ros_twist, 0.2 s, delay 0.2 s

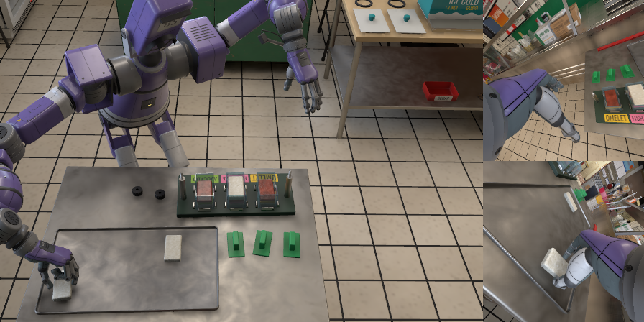R 567 -467 844, 34 -12 -93, 32 95 0, 29, tips 15 16 125, 15 77 126, 6 44 75, -10 41 65. L 500 294 1132, 0 0 -100, -100 0 0, 96, tips 15 12 123, 21 -106 124, 4 -106 125, -13 -107 122. Base. Camera 1419 -445 2019, -61 37 -70, 50 87 3

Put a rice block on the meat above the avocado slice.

right_twist: {linear: {x: 0.000, y: 0.000, z: 0.000}, angular: {x: 0.00, y: 0.00, z: 0.00}}
right_gripper: {position: 0.012}
right_thumb: {thumb_x: 0.000, thumb_y: 0.020, thumb_z: -0.002}
right_index: {index_x: 0.004, index_y: -0.008, index_z: -0.004}
right_middle: {middle_x: 0.000, middle_y: 0.000, middle_z: -0.009}
right_ring: {ring_x: 0.000, ring_y: 0.000, ring_z: -0.011}
left_twist: {linear: {x: 0.000, y: 0.000, z: 0.000}, angular: {x: 0.00, y: 0.00, z: 0.00}}
left_gripper: {position: 0.096}
left_thumb: {thumb_x: 0.000, thumb_y: 0.000, thumb_z: 0.000}
left_index: {index_x: 0.000, index_y: 0.000, index_z: 0.000}
left_middle: {middle_x: 0.000, middle_y: 0.000, middle_z: 0.000}
left_ring: {ring_x: 0.000, ring_y: 0.000, ring_z: 0.000}
cmd_vel: {linear: {x: 0.000, y: 0.000}, angular: {z: 0.00}}
